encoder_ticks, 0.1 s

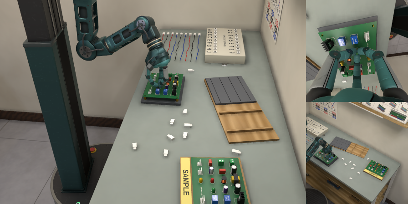R joints 10 -12 133 -23 -88 -148, 330 -90 55, 0 0 -100, -67 75 0, 4, tips 0 -10 152, 9 5 152, -9 5 152. Torso joints 686. Base. Camera 357 -1232 715, -4 84 -55, 100 2 -4
2167,1912,3565,1785,1048,360,4,0,-10,152,9,5,152,-9,5,152,686,0,0,2048

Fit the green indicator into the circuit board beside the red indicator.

2166,1909,3556,1783,1057,368,0,0,2,146,-7,-4,142,6,-4,142,686,0,0,2048
